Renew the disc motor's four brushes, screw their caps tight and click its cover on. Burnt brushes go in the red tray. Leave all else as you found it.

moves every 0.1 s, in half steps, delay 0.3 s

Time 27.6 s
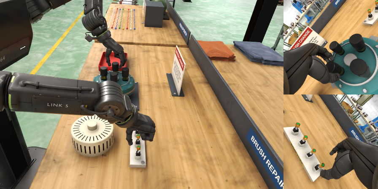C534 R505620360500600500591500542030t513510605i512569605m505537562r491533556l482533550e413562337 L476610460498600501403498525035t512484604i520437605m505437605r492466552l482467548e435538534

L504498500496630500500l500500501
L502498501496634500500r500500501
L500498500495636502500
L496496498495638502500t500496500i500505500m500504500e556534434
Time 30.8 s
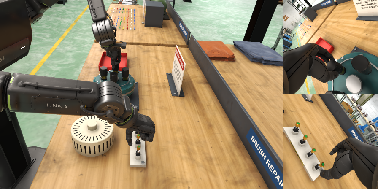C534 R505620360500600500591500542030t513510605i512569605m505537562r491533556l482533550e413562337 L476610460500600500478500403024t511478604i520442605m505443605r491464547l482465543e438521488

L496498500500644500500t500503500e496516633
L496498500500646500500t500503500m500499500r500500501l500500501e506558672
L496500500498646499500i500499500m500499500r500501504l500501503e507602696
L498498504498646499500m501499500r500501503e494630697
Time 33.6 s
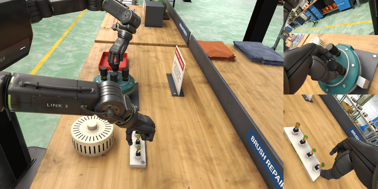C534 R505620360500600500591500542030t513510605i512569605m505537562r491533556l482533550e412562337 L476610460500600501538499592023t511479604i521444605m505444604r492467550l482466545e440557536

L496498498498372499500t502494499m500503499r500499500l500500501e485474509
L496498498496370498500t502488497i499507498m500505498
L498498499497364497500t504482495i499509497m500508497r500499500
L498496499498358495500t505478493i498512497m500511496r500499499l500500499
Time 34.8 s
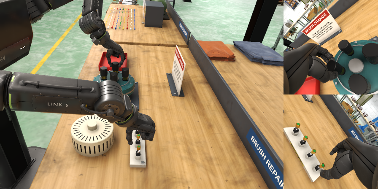C534 R505620361500600500591500542030t513510605i512569605m505537562r491533556l482533550e413562337 L476610460499600498408498460023t511478604i520444605m505443604r492464548l481465543e440533519

L499496497503416499500t499499500i500501500m500500499
L498498499500480500500t499500500i500499500m500499500
L497498501500550500500t500501500i500499500m500499500e486480507
L497498501500604500500t500501500i500498500m500499500e483476547
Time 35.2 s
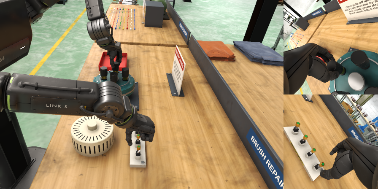C534 R505620360500600500591500542030t513510605i512569605m505537562r491533556l482533550e413562337 L476610461500600500467500406025t513480605i520443605m505443605r492464547l481465543e438521492

L496498500500632500500t500502499i500497499m500498499e486484581
L496498500499642502500t500505500i500496500m500496500r500501502l500501502e494506619
L496500500499646502500t501504500i500497500r500502505l500501503e505542658
L496500500500646500500t501502500m500498501e508586688
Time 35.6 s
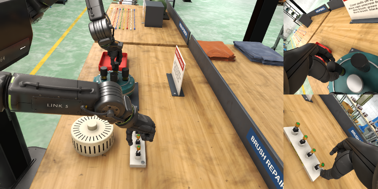C534 R505620360500600500591500542030t513510605i512569605m505537562r491533556l482533550e413562337 L477609460500600500457500409028t511481605i520441606m505441605r492464547l481465543e436519491

L497500501498646499500l501501504e500622697
L498498504499644497500r500500502e486640685
L500498506499644497500l501500503e472638655
L499500508499642497500r500500502
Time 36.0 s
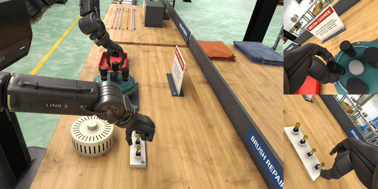C534 R505620360500600500591500542030t513510605i512569605m505537562r491533556l482533550e413562337 L476609460498600500405499470036t512485604i520438605m505437605r492466551l481466546e436523514

L501500507498636499500
L503498503496630498500r500500502l500500501e486554538
L504496500496630500500e509574515
L503498499496634500500
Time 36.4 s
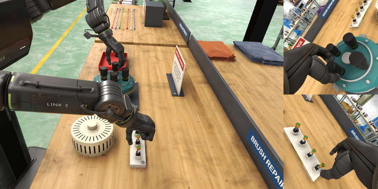C534 R505620360500600500591500542030t513510605i512569605m505537562r491533556l482533550e413562337 L476610460498600502414498551035t512485604i520437605m505437605r492466553l482467549e433543540

L502498501495640502500
L498498499495644502500t500497500i500503500m500503500
L496496498495646502500t500495500i500505500m500505500e562528420
L495496496496640500500i500505500m500505500e560508408
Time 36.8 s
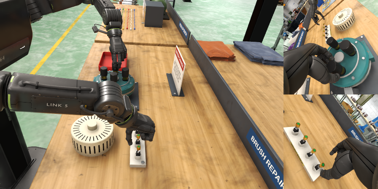C534 R505620360500600500591500542030t513510605i512569605m505537562r491533556l482533550e413562337 L476610461500600503472497596035t512485604i520437605m505437605r492466555l482467550e432554544

L497496497497600501500t500496500m500505500
L496498498500548500500t500496500i500499500m500505500
L497498501500474500500t500501500m500505500e493492512
L497500503501414498500t501491498i499506499m500504498l500500499
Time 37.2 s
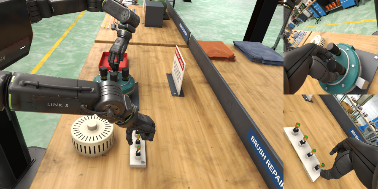C534 R505620360500600500591500542030t513510605i512569605m505537562r491533556l482533550e413562337 L476609461500600500550500586028t512481604i520441606m505441605r492466555l482467550e441560534

L497500503501374498500t502482495i499511497m500507496r500500497l500500498e446476577
L497498503500360500500t503478493i498512497m500509496
L497498503498358499500t504477493i498511497m499510496l501500498e446456557
L497498501498362499500t505475491i498513496m499512495r500500498l501500498
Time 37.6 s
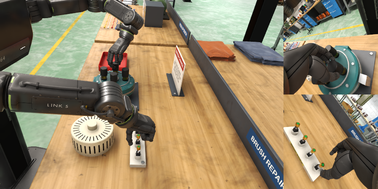C534 R505620360500600500591500542030t513510605i512569605m505537562r491533556l482533550e412562337 L477609460500600500560500580027t512482605i520441605m505444606r492466555l482467550e442558533

L496498500496368498500r500500498e469430511
L494498500496372498500r500500498l500500498
L494498498496370498500r500500498l500500498
L496496498497364497500e523464455
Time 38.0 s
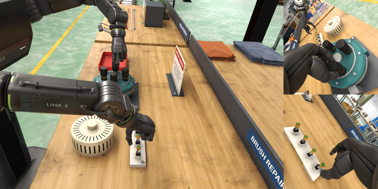C534 R505620360500600500591500542030t513510605i512569605m505537562r491533556l482533550e413562337 L477610461500600502477498597023t511478604i520443605m505444605r492466552l483467547e433552544

L497496497497358497500r500499498l500500498
L497496497498354495500e552462402
L497496497500354496500e548434369
L497494497502354496500e534406336
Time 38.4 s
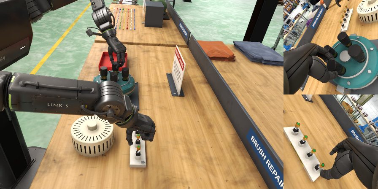C534 R505620360500600500591500542030t513510605i512569605m505537562r491533556l482533550e413562337 L476610461498600501417498556022t511478604i520443605m505443605r492466550l482467545e432543541

L499492497503354497500t506476492r499499499l500499499e512392316
L499490497503352497500e491400308
L498490499503352497500e483426317
L500488500502352496500e487464349
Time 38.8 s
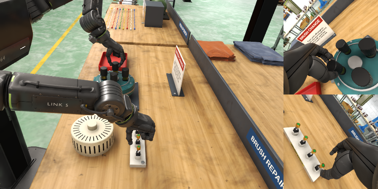C534 R505620361500600500591500542030t513510605i512569605m505537562r491533556l482533550e413562337 L476610461498600499401498487023t511478604i520443605m505444605r492466548l482467544e439534523

L500488500502378496500e492488388
L501492498501422498500
hold
hold
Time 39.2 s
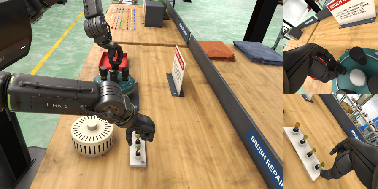C534 R505620360500600500591500542030t513510605i512569605m505537562r491533556l482533550e413562337 L476609460499600500452499412023t513479604i520443605m505444605r491465547l482466543e438520495

hold
L497500503t502475491i498514496m500510496r500499499l500499500
L497496503501502498500
L497478503500514500500
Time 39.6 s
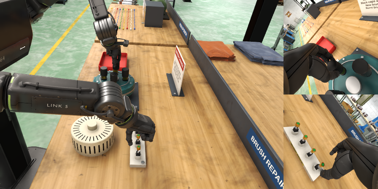C534 R505620360500600500591500542030t513510605i512569605m505537562r491533556l482533550e413562337 L477608460500600500484500401023t514479604i520443605m505445604r491465547l482466543e437520487

L498456504500528500500
L500436511500544500500
L500428522500556500500e459454552
L506444548500566500500e453454571
